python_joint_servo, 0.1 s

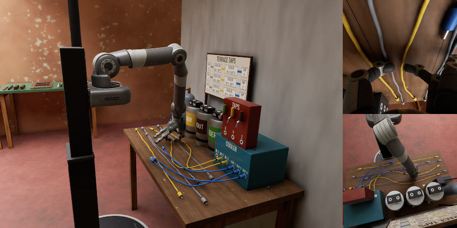R joints 0 77 23 93 -37 16 -135, 540 237 17, -3 25 -97, -98 20 8, 21, tips 0 -25 159, 30 122 159, 0 20 160, -30 125 157. Torso joints 959. Base. Camera -150 -1258 696, 40 87 -28, 91 -41 2
arm.servo_j([0.007, 1.348, 0.402, 1.615, -0.648, 0.281, -2.349])
arm.gripper.move(0.021)
arm.move_thumb(0.000, -0.025, 0.159)
arm.move_index(0.030, 0.122, 0.159)
arm.move_middle(0.000, 0.020, 0.160)
arm.move_ring(-0.030, 0.125, 0.157)
torso.move(0.959)
base.move(0.000, 0.000, 0.000)

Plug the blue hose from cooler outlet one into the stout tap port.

arm.servo_j([0.024, 1.280, 0.421, 1.672, -0.649, 0.305, -2.346])
arm.gripper.move(0.019)
arm.move_thumb(0.000, -0.023, 0.159)
arm.move_index(0.030, 0.126, 0.155)
arm.move_middle(0.000, 0.019, 0.160)
arm.move_ring(-0.030, 0.124, 0.157)
